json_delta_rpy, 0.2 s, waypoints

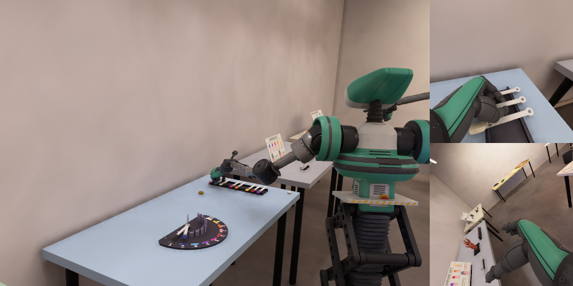R 478 -175 473, 85 40 -34, 38 -92 -12, 96, tips 15 -12 123, 21 106 124, 4 106 125, -13 107 122, -28 104 102. L 597 624 24, 54 -23 -81, -45 -89 -5, 1, tips 15 -35 124, 16 -57 126, 7 -44 70, -9 -40 62, -21 -39 56. Base. Camera -1498 676 677, 98 0 -20, 0 -100 4

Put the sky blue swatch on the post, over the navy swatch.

{"right": {"position": {"x": -0.6, "y": 0.0, "z": 0.3}, "rotation": {"roll": 0.0, "pitch": -0.2, "yaw": 0.0}}, "left": {"position": {"x": -27.9, "y": 4.5, "z": 22.6}, "rotation": {"roll": 0.0, "pitch": 0.0, "yaw": 1.5}, "grip": 0.00, "thumb": {"thumb_x": 0.2, "thumb_y": -4.1, "thumb_z": -1.0}, "index": {"index_x": 0.4, "index_y": 4.4, "index_z": -1.3}, "middle": {"middle_x": 0.0, "middle_y": 0.1, "middle_z": -0.2}, "ring": {"ring_x": -0.1, "ring_y": -0.1, "ring_z": -0.2}, "little": {"little_x": 0.2, "little_y": 0.0, "little_z": 0.0}}}
